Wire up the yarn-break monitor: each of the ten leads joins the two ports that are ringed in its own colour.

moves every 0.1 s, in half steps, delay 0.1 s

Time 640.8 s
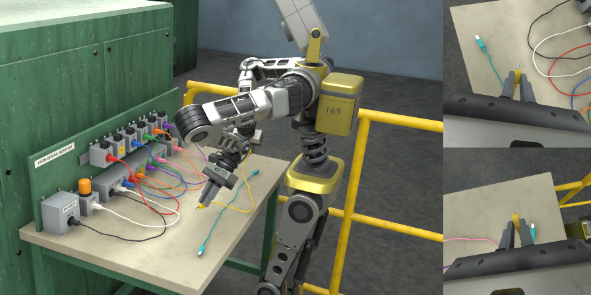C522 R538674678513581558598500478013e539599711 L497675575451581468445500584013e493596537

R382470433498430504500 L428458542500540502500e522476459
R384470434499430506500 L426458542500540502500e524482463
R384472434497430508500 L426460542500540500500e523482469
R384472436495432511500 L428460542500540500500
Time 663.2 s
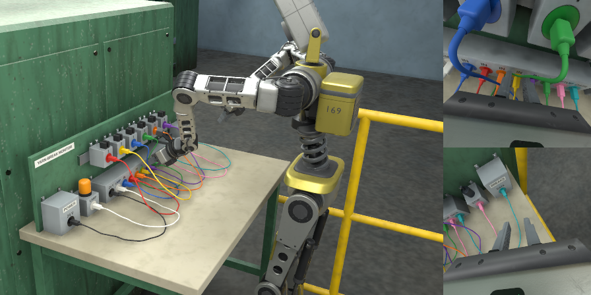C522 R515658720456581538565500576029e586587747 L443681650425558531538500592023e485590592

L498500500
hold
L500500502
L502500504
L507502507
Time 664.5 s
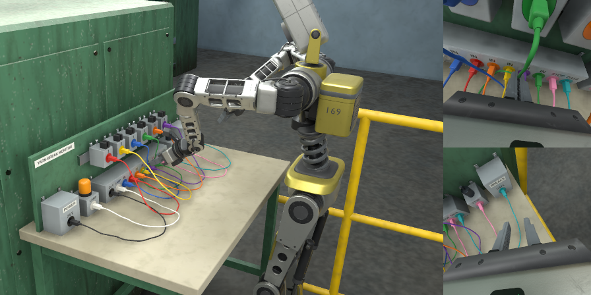C522 R515658720456581538565500576029e586587747 L451682654424557532539500592003e486592595

L530494495
L522496496
L512496499
hold
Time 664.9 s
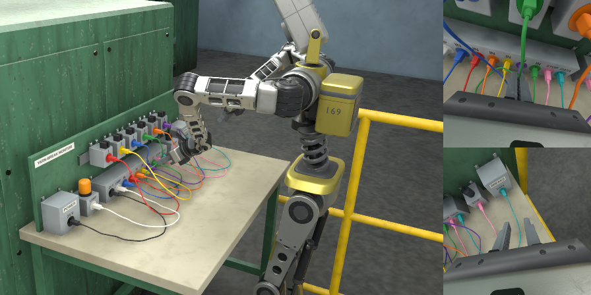C522 R515658720456581538565500576029e586587747 L457680654424557532539500592003e486591595

hold
hold
L500500500500500500521
hold
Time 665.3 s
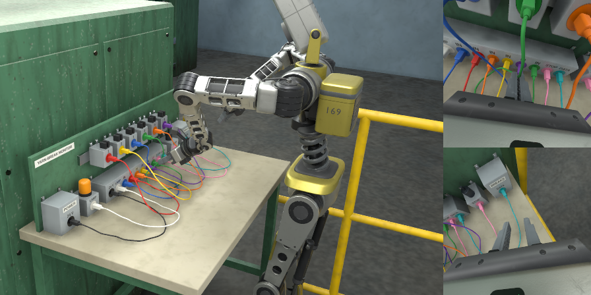C522 R515658720456581538565500576029e586587747 L457680654424557532539500592021e486591595

hold
hold
L506498495500500498500e497498488
L513492490497500494500e493500475
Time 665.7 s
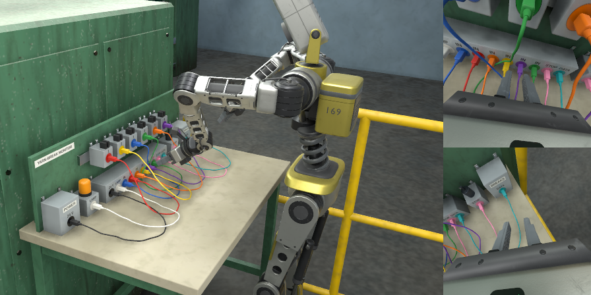C522 R515658720456581538565500576029e586587747 L457680653425558532539500592024e486591594

L519486476495500489500e489498455
L523482457492500483500e486492431
L512486442491500477500e486488413
Re498496500 L490502433489500475500e492494406
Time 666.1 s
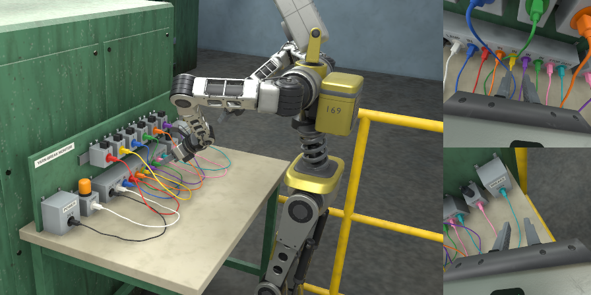C522 R515658720456581538565500576029e586587747 L461677645432568528539500592024e483589580

L473518443485500477500e498506428
L462530466482500484500e501514470
L462536486481500490500e500522504
L470530499485500494500e501528512
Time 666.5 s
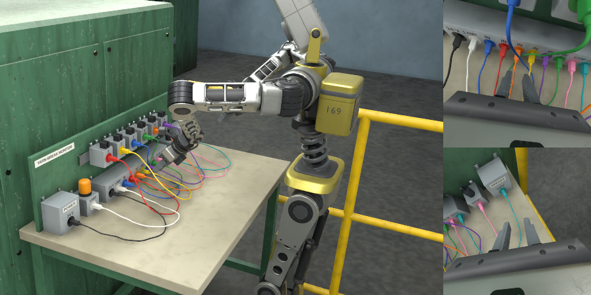C522 R515658720456581538565500576029e586587747 L454682637442579519539506592024e483591572

L482518502490500497500e501522510
L492506501e501510506
Le500504502
hold
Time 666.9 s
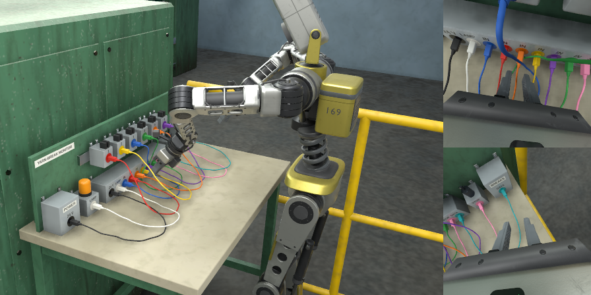C522 R515658720456581538565500576029e586587747 L452684637443580516539510591024e483594573

hold
L488514503500500500497
L475526509
L469528513
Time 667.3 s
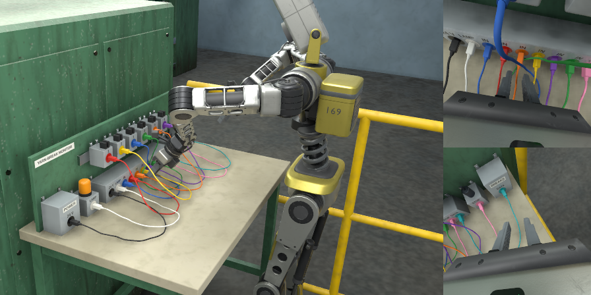C522 R515658720456581538565500576029e586587747 L449687638443581516539510591021e483596574

L468518516
L477510511
L487502506
hold
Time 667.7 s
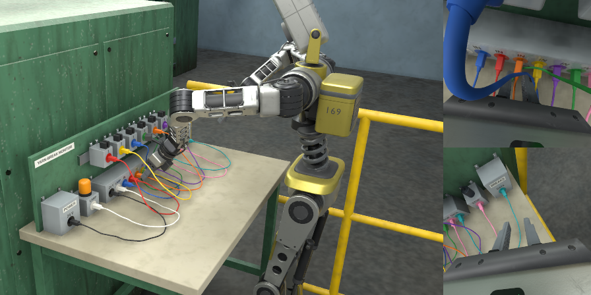C522 R515658720456581538565500576029e586587747 L444690640443581516539510592021e484598578

hold
L500500500500500500480
hold
hold
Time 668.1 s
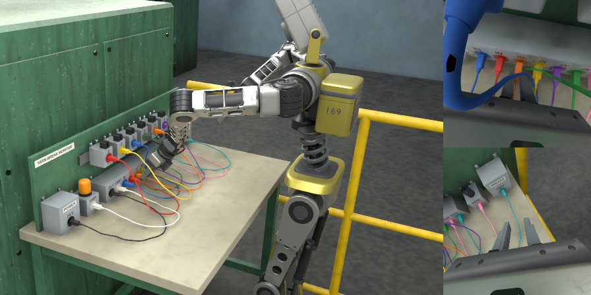C522 R515658720456581538565500576029e586587747 L444690640443581516539510591013e484598578

hold
L498500500
L492500503
L487500506
L481500506
L477500509
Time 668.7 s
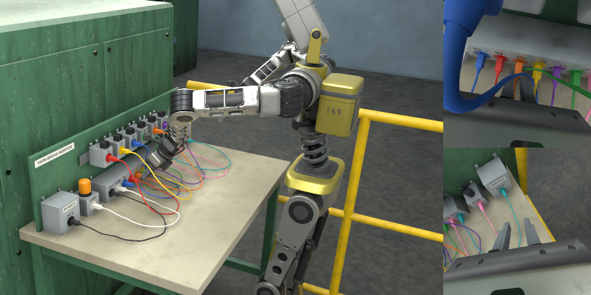C522 R515658720455581538565500576029e586587747 L444690640443581515539510592013e484598578

L475502509
L479500506
L490502503
L500502498
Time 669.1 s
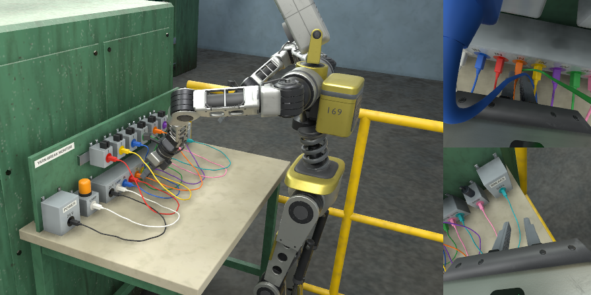C522 R515658720455581538565500576029e586587747 L443690641444581515539510592013e484598578

L502502498
hold
hold
L502500500500500500510
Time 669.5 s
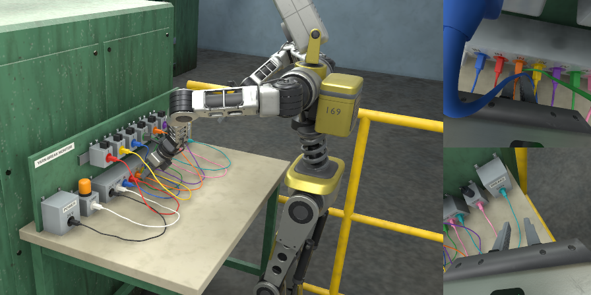C522 R515658720456581538565500576029e586587747 L443690640443581516539510591013e484598578

L502500498500500500509
hold
L500500500
L506496499
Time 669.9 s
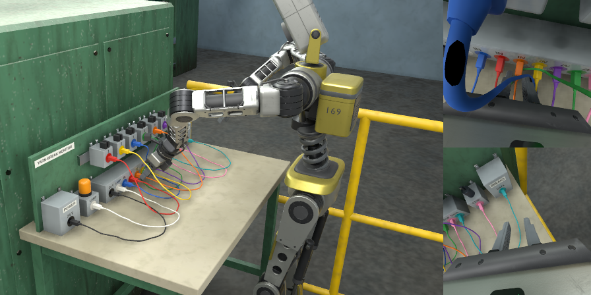C522 R515658720456581538565500576029e586587747 L444690640443581516539510592022e484598577

L519488494
L539474486502500500503
L560462475
L575446468504498498504
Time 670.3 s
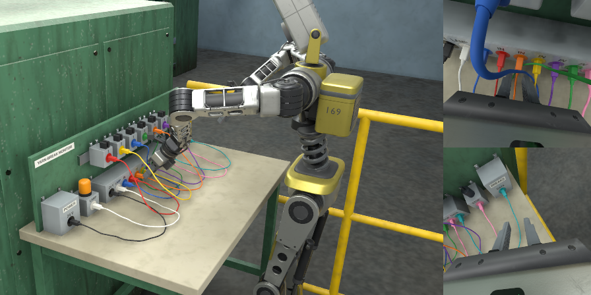C522 R515658720456581538565500576029e586587747 L450686638443581516539509592025e483595572

L579430465508494497500
L570416464510490497500
L559406465508486497500
L556408458508474497500e510454461
